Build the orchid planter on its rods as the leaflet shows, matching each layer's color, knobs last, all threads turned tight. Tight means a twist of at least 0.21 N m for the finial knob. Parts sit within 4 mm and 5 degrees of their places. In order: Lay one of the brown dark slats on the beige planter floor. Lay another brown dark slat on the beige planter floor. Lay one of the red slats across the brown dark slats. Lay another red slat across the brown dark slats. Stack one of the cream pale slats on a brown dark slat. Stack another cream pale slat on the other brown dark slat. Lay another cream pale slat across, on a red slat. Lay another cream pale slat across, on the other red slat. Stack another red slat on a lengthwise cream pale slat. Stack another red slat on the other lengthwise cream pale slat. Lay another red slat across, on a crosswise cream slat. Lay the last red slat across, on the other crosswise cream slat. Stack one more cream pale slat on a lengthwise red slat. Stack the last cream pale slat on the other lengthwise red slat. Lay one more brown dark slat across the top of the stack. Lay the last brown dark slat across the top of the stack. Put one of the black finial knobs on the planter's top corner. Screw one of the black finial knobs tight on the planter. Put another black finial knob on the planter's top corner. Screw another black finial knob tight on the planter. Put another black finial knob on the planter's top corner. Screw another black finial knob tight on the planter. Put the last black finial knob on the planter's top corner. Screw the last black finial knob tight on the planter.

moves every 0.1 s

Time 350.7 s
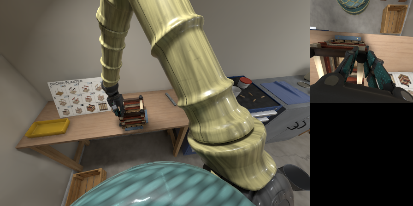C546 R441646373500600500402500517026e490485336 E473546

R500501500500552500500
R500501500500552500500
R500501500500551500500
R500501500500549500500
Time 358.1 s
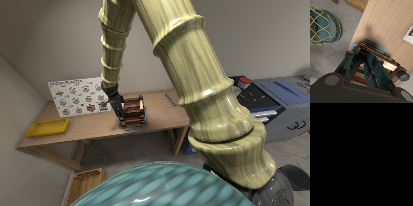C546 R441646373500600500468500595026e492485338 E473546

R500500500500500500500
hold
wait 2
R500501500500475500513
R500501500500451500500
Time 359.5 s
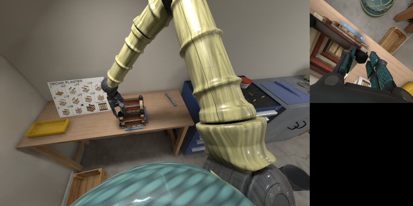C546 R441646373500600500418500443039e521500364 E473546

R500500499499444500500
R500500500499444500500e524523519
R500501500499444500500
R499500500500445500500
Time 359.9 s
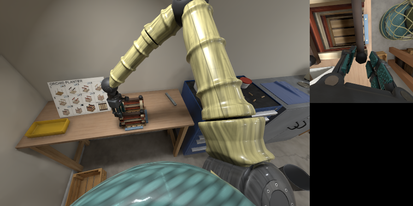C546 R442646373500600500488500401039e531509372 E473546

R499500499500446501500e516519513
R500500499500446501500
R500500500500446500500
R500501500499446499500
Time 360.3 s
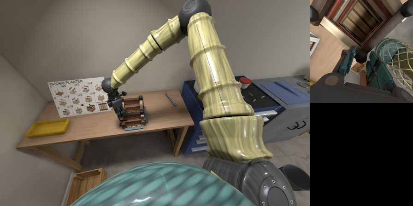C546 R442646374500600500564500423039e538518377 E473546

R500500500499447500500
R500500499500448500500e509514506
R499499500500449501500
R499500499500449500500
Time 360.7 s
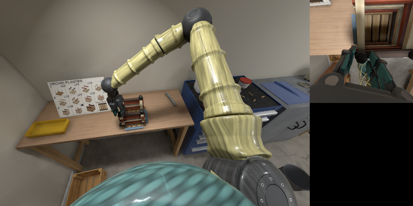C546 R442646374500600500598500482039e543525380 E473546

R500500500500449500500
R500500500500448500500
R500500500500448500500
R500500500500448500500
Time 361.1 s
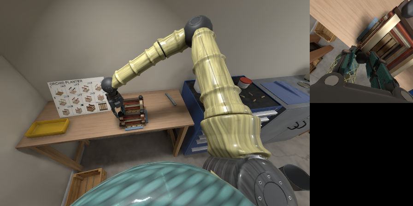C546 R442646374500600500577500564039e546531383 E473546

R500500500500451500460
R500500500500469500500
R499500499500488500500
R499500499500498500500
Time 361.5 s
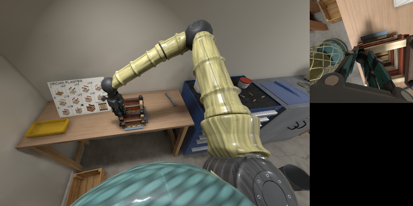C546 R442646374500600500538500592027e547533384 E473546

R499500499500503500500
R500500499500520500500
R500501499500540500500e495490497
R499501499500549500500
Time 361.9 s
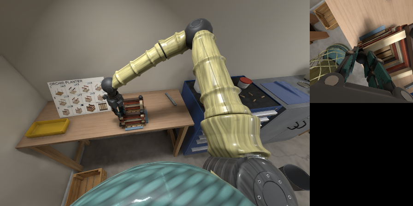C546 R442646374500600500564500577026e546532383 E473546

R499502499500551500500
R499502499500553500500
R499502499500553500500
R499502499500552500500
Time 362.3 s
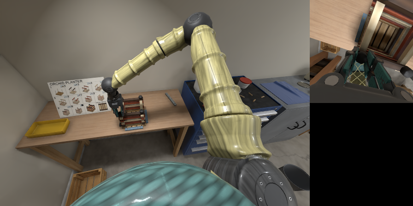C546 R442646374500600500599500510026e544527381 E473546

R499502499500552500500
R499502499500552500500e489484493
R499502499500552500500
R499502499500552500500
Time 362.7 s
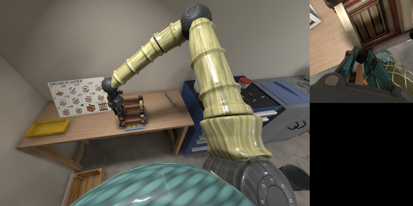C546 R442646374500600500578500438026e540520379 E473546

R499502499500553499500
R499502499500554499500
R499502499500554500500e483480487
R499502498500555500500
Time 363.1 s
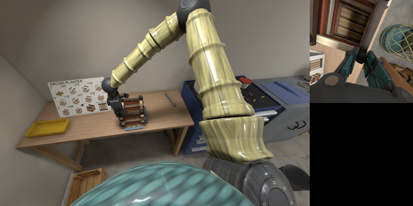C546 R442646374500600500520500402026e534513374 E473546

R499502499500555499500
R499502499500556499500
R500502499500557500500e474477481
R500502499501557500500
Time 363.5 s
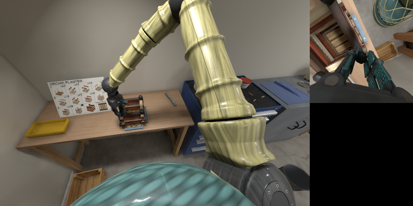C546 R441646374499600500441499419026e526503367 E473546

R500502499501557499500
R500502499500558499500
R500502499500558499500e466479473
R500502499500557499500
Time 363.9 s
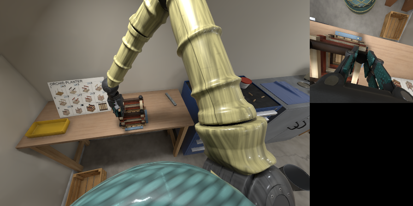C546 R441647373499600500400499502026e514494358 E473546

R500502499501557499500
R500502499501557499500
R500502499500557499500
R500501499500557499500e464490469
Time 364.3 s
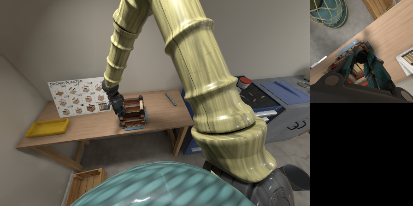C546 R441647373499600500428499569026e501488346 E473546

R500501500501541499500
R500501500501518499500
hold
hold
